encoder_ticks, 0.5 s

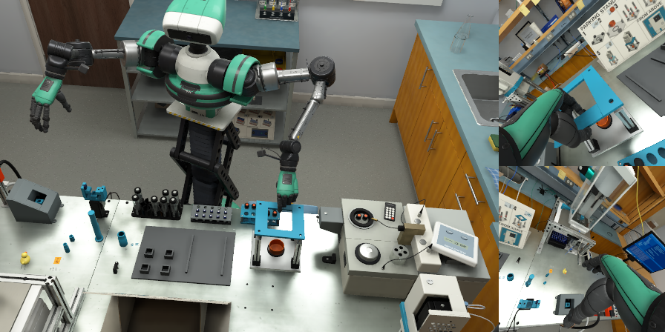R joints 104 40 -68 78 -109 93 -145, 573 -207 503, 0 0 -100, 100 0 0, 96, tips 15 -12 123, 21 106 124, 4 106 125, -13 107 122, -28 104 102. L joints 58 120 -82 125 53 -29 56, 330 516 196, 11 2 -99, -92 -37 -11, 15, tips 15 -26 124, 15 -65 126, 7 -45 62, -10 -42 56, -22 -42 51. Torso joints 428. Base. Camera 1394 839 1468, -66 -28 -70, -43 90 4
3227,2498,1280,2938,808,3104,395,96,15,-12,123,21,106,124,4,106,125,-13,107,122,-28,104,102,2703,3416,1111,3473,2655,1717,2684,15,15,-26,124,15,-65,126,7,-45,62,-10,-42,56,-22,-42,51,428,0,0,2048

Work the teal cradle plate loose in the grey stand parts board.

3227,2498,1280,2939,808,3104,395,96,15,-12,123,21,106,124,4,106,125,-13,107,122,-28,104,102,2717,3404,1096,3486,2580,1682,2725,1,17,-46,119,19,-43,118,6,-45,62,-11,-43,55,-21,-42,51,428,0,0,2048
